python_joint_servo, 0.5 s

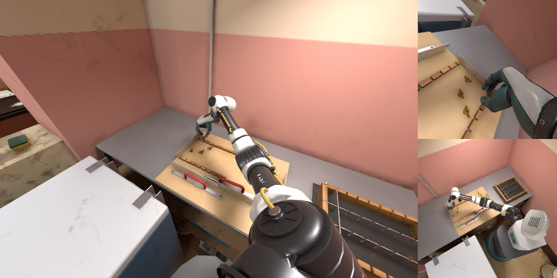R joints 43 45 64 62 -83 -43, 545 -526 116, 2 1 -100, 89 46 2, 13, tips 15 32 124, 24 61 125, 6 60 125, -10 40 66, -22 39 59. Torso joints 358. Base. Head -45 38. Camera 67 -68 630, 53 -56 -64, -71 -70 2
arm.servo_j([0.742, 0.790, 1.124, 1.080, -1.453, -0.751])
arm.gripper.move(0.013)
arm.move_thumb(0.015, 0.032, 0.124)
arm.move_index(0.024, 0.061, 0.125)
arm.move_middle(0.006, 0.060, 0.125)
arm.move_ring(-0.010, 0.040, 0.066)
arm.move_little(-0.022, 0.039, 0.059)
torso.move(0.358)
base.move(0.000, 0.000, 0.000)
head.move(-0.794, 0.665)

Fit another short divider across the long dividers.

arm.servo_j([0.911, 0.550, 0.916, 0.712, -1.315, -0.598])
arm.gripper.move(0.014)
arm.move_ring(-0.010, 0.040, 0.065)
arm.move_little(-0.021, 0.039, 0.059)
